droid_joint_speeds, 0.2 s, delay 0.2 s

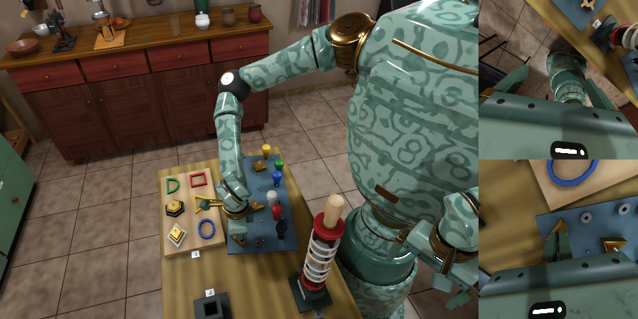R joints 67 44 -97 93 89 -77 112, 434 -242 46, 0 0 -100, -57 -82 0, 6. L joints 90 45 -104 142 102 -99 130, 282 157 220, 4 0 -100, 0 -100 0, 110. Torso joints 383. Base. Camera 687 140 810, -42 -58 -70, -78 63 -6

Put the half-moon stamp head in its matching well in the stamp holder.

[0.10, 0.09, 0.02, 0.16, 0.10, -0.12, 0.07, 1.00, 0.00, 0.00, 0.00, 0.00, 0.00, 0.00, 0.00, 0.00, 0.000, 0.000, 0.000, 0.00]
